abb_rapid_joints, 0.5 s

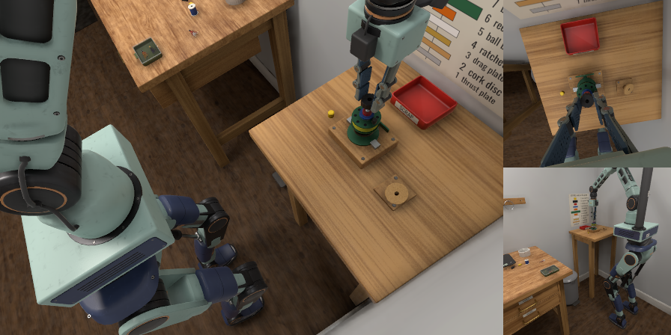R joints 16 34 9 93 -7 54 -9, 552 -85 980, -1 -1 -100, 9 -100 1, 28. Torso joints 382. Base. Camera 243 -357 1479, 8 48 -87, 85 -50 -19
MoveAbsJ [15.6,33.7,9.2,92.7,-6.8,54.5,-9.3], vmax, fine, tool0;
g_MoveTo 28.4;
Set_torso [381.9];
Set_base [0.0,0.0,0.0];

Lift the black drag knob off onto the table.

MoveAbsJ [11.3,27.7,7.1,98.4,-4.5,54.4,4.7], vmax, fine, tool0;
g_MoveTo 16.9;
Set_base [0.1,0.0,0.0];
